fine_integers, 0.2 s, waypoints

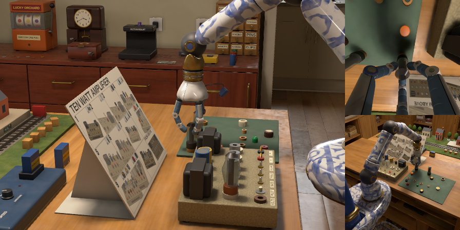R 562 -76 82, 1 0 -100, 43 90 0, 24, tips 0 -19 146, 16 10 146, -18 10 146. Base. Camera 341 1435 594, 17 -94 -30, -98 -18 0
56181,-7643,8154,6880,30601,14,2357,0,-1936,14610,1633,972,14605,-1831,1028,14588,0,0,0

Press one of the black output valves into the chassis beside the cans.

56181,-7644,8257,6879,30598,15,794,0,650,13053,-1475,-881,12169,1333,-743,12265,-9,-5,1
